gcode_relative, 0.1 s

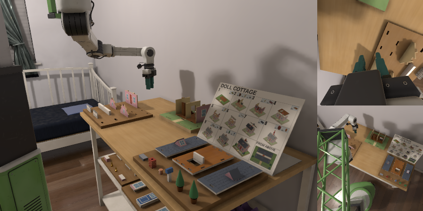R 856 -60 974, 0 0 -100, -100 5 0, 30. Base. Camera -511 -815 1314, 85 43 -29, 44 -90 -3

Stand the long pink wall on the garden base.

G91 G1 X5.9 Y22.4 Z0.6 A0.1 B0.0 C-3.5 S30.1
